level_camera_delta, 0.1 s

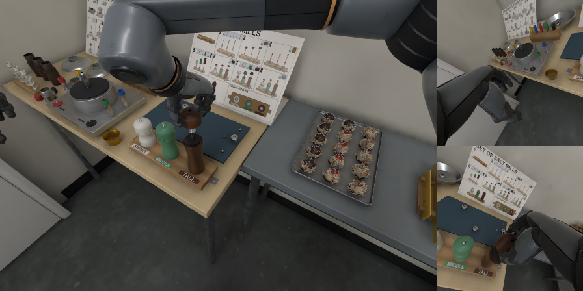R -65 307 365, -8 99 7, 68 0 73, 44, tips 17 16 123, 26 77 125, 6 77 125, -14 42 56. L -444 287 311, -1 100 0, 47 1 -88, 60, tips 16 -8 124, 27 -85 125, 6 -85 125, -13 -40 66. Base. Head 0 49. Camera 1393, 0 75 66, 100 0 0

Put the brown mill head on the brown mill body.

R501510498500500500485t501516497i499492499m500491498r500500500 L501500500t500500500i500500500m500499500r500500500
